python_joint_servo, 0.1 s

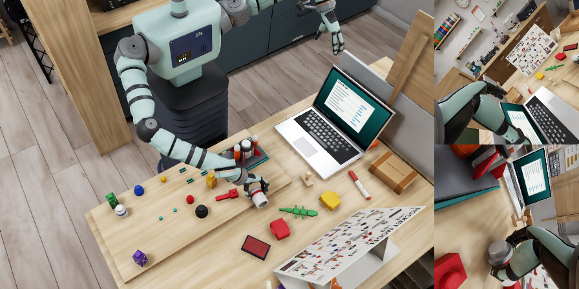R joints 69 33 -81 61 111 -32 -57, 610 -70 49, 42 -3 -91, 11 99 2, 42, tips 13 13 104, 18 67 105, 4 68 105. L joints 83 95 -47 111 123 -101 70, 438 340 440, 0 0 -100, -100 0 0, 81, tips 13 10 103, 18 -89 104, 3 -90 105. Torso joints 352. Base. Camera 1097 -550 1254, -51 32 -80, 56 83 -2
right.servo_j([1.211, 0.581, -1.414, 1.060, 1.946, -0.552, -0.992])
right.gripper.move(0.042)
right.move_thumb(0.013, 0.013, 0.104)
right.move_index(0.018, 0.067, 0.105)
right.move_middle(0.004, 0.068, 0.105)
left.servo_j([1.453, 1.659, -0.825, 1.929, 2.150, -1.755, 1.230])
left.gripper.move(0.081)
left.move_thumb(0.013, 0.010, 0.103)
left.move_index(0.018, -0.089, 0.104)
left.move_middle(0.003, -0.090, 0.105)
torso.move(0.352)
base.move(0.000, 0.000, 0.000)

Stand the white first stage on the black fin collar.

right.servo_j([1.221, 0.591, -1.418, 1.075, 1.941, -0.555, -0.974])
right.gripper.move(0.027)
right.move_thumb(0.014, 0.032, 0.101)
right.move_index(0.018, 0.055, 0.104)
right.move_middle(0.004, 0.061, 0.104)
left.servo_j([1.453, 1.660, -0.824, 1.930, 2.151, -1.755, 1.230])
